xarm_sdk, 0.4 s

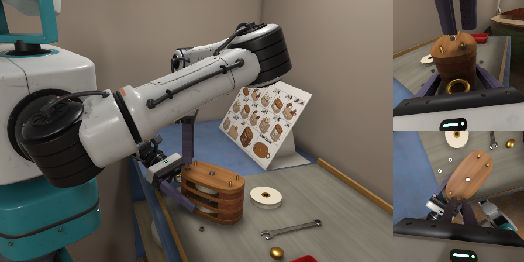R 411 -25 157, 0 0 -100, -70 -71 0, 23. L 437 -59 34, 25 -92 -31, -97 -26 0, 98. Base. Camera -59 -652 552, 58 72 -38, 79 -62 1
right.set_servo_cartesian([411.2, -24.7, 156.8, 180.0, 0.0, -44.6])
right.set_gripper_position(153)
left.set_servo_cartesian([437.5, -59.3, 33.6, -179.7, -72.0, -75.1])
left.set_gripper_position(651)
base.move(0.0, 0.0, 0.0)

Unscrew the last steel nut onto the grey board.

right.set_servo_cartesian([410.6, -25.2, 144.5, 179.9, 0.1, -44.5])
left.set_servo_cartesian([438.0, -59.4, 33.6, -180.0, -72.0, -74.6])
left.set_gripper_position(586)
